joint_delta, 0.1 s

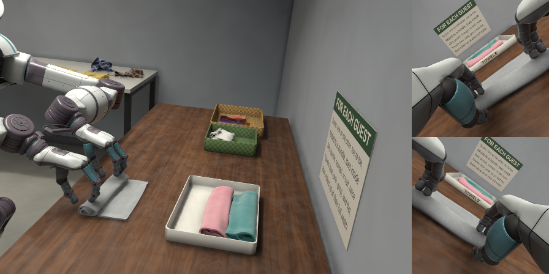R joints 131 74 -108 130 27 -56 77, 715 -299 844, 33 -1 -94, 94 4 33, 38, tips 21 29 153, 30 86 155, 6 87 155. L joints 110 22 -85 117 21 -92 83, 723 -119 843, 32 -1 -95, -94 10 -32, 36, tips 21 -29 153, 30 -86 155, 6 -86 155. Torso joints 291. Base. Camera 1151 -1237 1402, -10 94 -33, 99 14 9

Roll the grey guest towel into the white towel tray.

R487496497495482505511499t500500500i500499500 L492500493496490506503500t500500500 B500500500
